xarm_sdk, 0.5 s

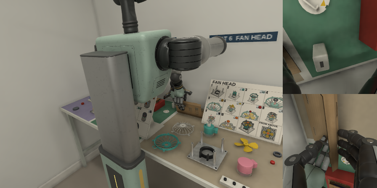R 526 37 102, 35 0 -94, -94 2 -35, 30, tips 0 -24 145, 23 24 146, 0 24 146, -23 24 147. L 593 179 20, 3 20 -98, 26 94 20, 126, tips 0 102 125, 23 -103 128, 0 -103 128, -23 -102 128. Base. Camera -481 -543 655, 66 65 -37, 66 -74 -12
right.set_servo_cartesian([525.8, 37.4, 102.1, -159.5, 0.2, -91.1])
right.set_gripper_position(202)
right.move_thumb(0.0, -24.2, 144.9)
right.move_index(23.0, 23.6, 146.3)
right.move_middle(0.0, 23.5, 146.3)
right.move_ring(-23.0, 23.7, 146.7)
left.set_servo_cartesian([593.3, 178.6, 19.6, 168.3, -1.2, 164.7])
left.set_gripper_position(850)
left.move_thumb(0.0, 102.3, 124.9)
left.move_index(23.0, -102.8, 128.1)
left.move_middle(0.0, -103.2, 128.5)
left.move_ring(-23.0, -102.5, 128.4)
base.move(0.0, 0.0, 0.0)

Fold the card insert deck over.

right.set_servo_cartesian([490.1, 37.3, 80.3, -157.5, 0.3, -91.1])
right.set_gripper_position(204)
right.move_thumb(0.0, -23.8, 144.3)
right.move_index(23.0, 24.2, 146.3)
right.move_middle(0.0, 23.5, 146.2)
right.move_ring(-23.0, 22.6, 146.3)
left.set_servo_cartesian([589.2, 179.6, 12.9, 165.3, -1.3, 164.0])
left.move_thumb(0.0, 102.8, 124.6)
left.move_index(23.0, -102.8, 127.6)
left.move_middle(0.0, -103.3, 128.1)
left.move_ring(-23.0, -102.8, 127.9)
base.move(0.0, 0.1, 0.0)
